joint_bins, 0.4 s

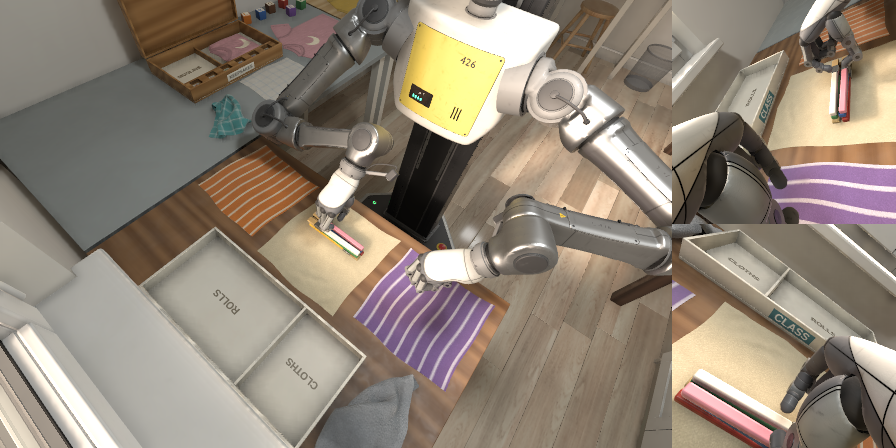R joints 46 28 -69 135 17 -115 92, 481 -28 55, 0 0 -100, 100 -6 0, 8, tips 17 33 122, 19 68 123, 7 47 78, -11 44 70. L joints 35 79 -40 138 73 -54 12, 497 241 113, 0 0 -100, -58 82 0, 9, tips 17 -32 123, 18 -69 124, 7 -47 80, -11 -44 71. Torso joints 669. Base. Camera 881 251 774, -46 -32 -83, -64 77 6

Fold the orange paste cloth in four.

131 136 134 135 136 128 128 20 128 128 128 127 128 128 128 128 129 128 128 129 128 128 128 128 128 128 128 23 128 128 128 128 128 128 128 128 128 128 128 128 128 128 128 128
